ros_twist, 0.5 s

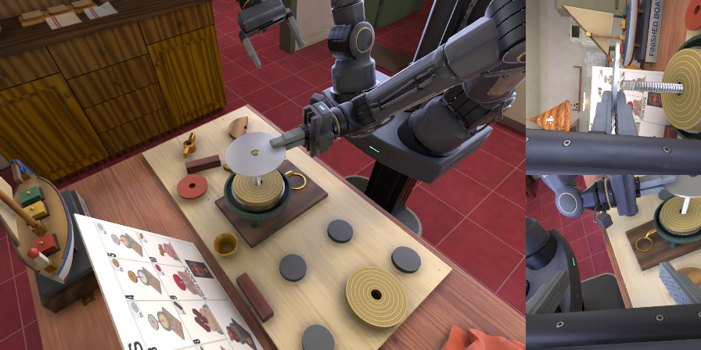R 372 -163 300, 0 75 -66, 96 -19 -22, 110. L 529 39 218, 97 -21 -7, -7 0 -100, 4. Camera 807 416 640, -36 -57 -74, -82 57 -4

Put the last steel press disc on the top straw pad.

right_twist: {linear: {x: 0.000, y: 0.000, z: 0.000}, angular: {x: 0.00, y: 0.00, z: 0.00}}
right_gripper: {position: 0.110}
left_twist: {linear: {x: -0.005, y: -0.008, z: -0.006}, angular: {x: -0.01, y: -0.06, z: -0.02}}
left_gripper: {position: 0.000}
